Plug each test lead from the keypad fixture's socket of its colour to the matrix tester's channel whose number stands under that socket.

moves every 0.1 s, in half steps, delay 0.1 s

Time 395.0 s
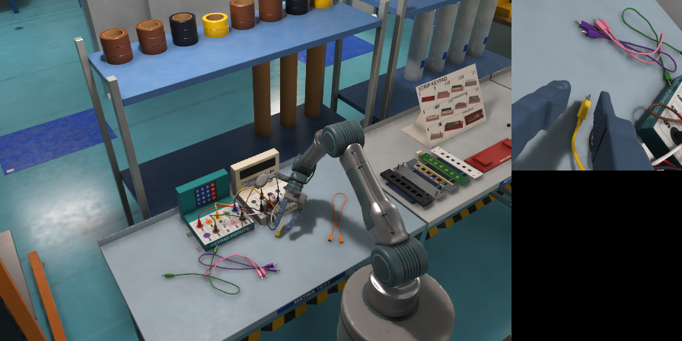C539 R507825566457565437410476536021e561710551

R493534485502518501500
R491528492
R491522497
R493516498500500500500
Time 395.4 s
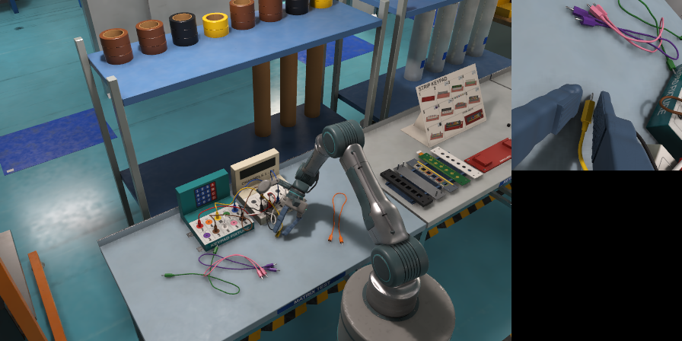C539 R506832564452565441413475543019e560712552

R497508497
R499506496500500500491
hold
hold
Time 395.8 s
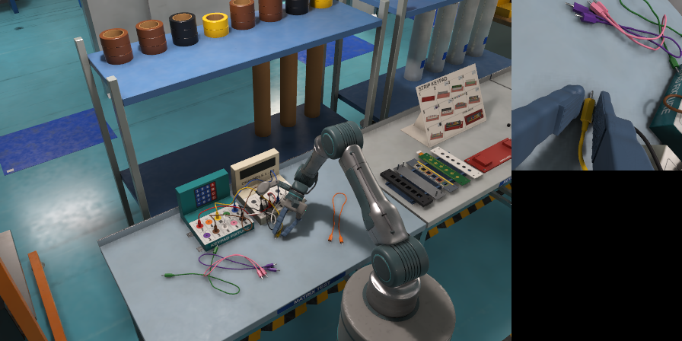C539 R506833564452565441413476543011e560713553

hold
R500502494
R503500482500494500500
R507498469500488500500
